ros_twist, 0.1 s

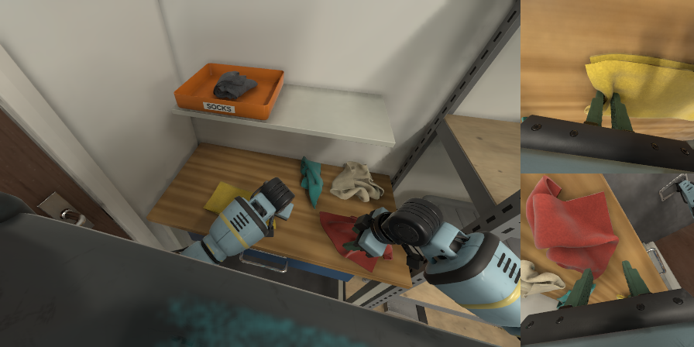R 411 -162 889, 23 25 -94, -91 41 -12, 50. L 479 87 818, 33 11 -94, 12 98 16, 14. Base. Head 15 47. Camera 85 20 1443, 66 18 -73, 26 -97 0

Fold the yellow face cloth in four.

right_twist: {linear: {x: 0.000, y: 0.000, z: 0.000}, angular: {x: 0.00, y: 0.00, z: 0.00}}
right_gripper: {position: 0.050}
left_twist: {linear: {x: -0.006, y: 0.004, z: 0.009}, angular: {x: 0.00, y: 0.00, z: 0.00}}
left_gripper: {position: 0.011}
cmd_vel: {linear: {x: 0.000, y: 0.000}, angular: {z: 0.00}}
head: {pan: 0.00, tilt: 0.00}
